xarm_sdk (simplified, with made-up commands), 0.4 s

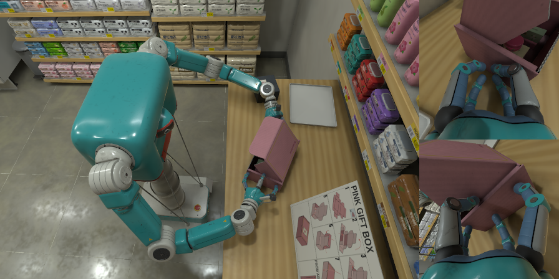R 507 -134 924, 36 88 -32, -13 -29 -95, 35, tips 0 -31 123, 60 0 123, 0 17 123, -60 0 123. L 592 118 900, 28 -85 -44, -58 -51 63, 17, tips 0 13 122, 17 0 123, 0 -17 123, -17 0 123. Base. Camera 381 -563 1891, -9 54 -84, 99 9 -5
right.set_servo_cartesian([506.6, -133.7, 923.7, -108.4, 0.9, -22.5])
right.set_gripper_position(234)
right.move_thumb(0.0, -31.4, 123.3)
right.move_index(59.6, 0.0, 123.4)
right.move_middle(0.0, 16.7, 123.4)
right.move_ring(-59.9, 0.0, 123.4)
left.set_servo_cartesian([591.6, 117.8, 899.6, 124.7, -40.1, -5.8])
left.set_gripper_position(111)
left.move_thumb(0.0, 13.2, 121.9)
left.move_index(16.7, 0.0, 123.0)
left.move_middle(0.0, -16.8, 123.4)
left.move_ring(-16.8, 0.0, 123.3)
base.move(0.0, 0.0, 0.0)

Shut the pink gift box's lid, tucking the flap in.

right.set_servo_cartesian([498.6, -130.1, 924.3, -108.4, 0.8, -13.1])
right.set_gripper_position(235)
right.move_thumb(0.0, -31.6, 123.3)
right.move_index(60.0, 0.0, 122.9)
right.move_middle(0.0, 16.8, 123.3)
right.move_ring(-55.1, 0.0, 123.4)
left.set_servo_cartesian([541.8, 125.4, 899.6, 125.1, -40.4, -4.0])
left.set_gripper_position(179)
left.move_thumb(0.0, 22.7, 125.1)
left.move_index(17.1, 0.0, 123.4)
left.move_middle(0.0, -16.5, 123.6)
left.move_ring(-16.4, 0.0, 123.5)
